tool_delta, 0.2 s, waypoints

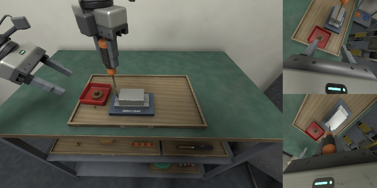R -86 173 290, 0 100 0, 82 0 -58, 29. L -234 238 281, 65 75 10, 15 0 -99, 75. Base. Head 3 46. Camera 376, 0 72 69, 100 0 0

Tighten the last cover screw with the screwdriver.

R500500500500500441490 L500500500 B500500500
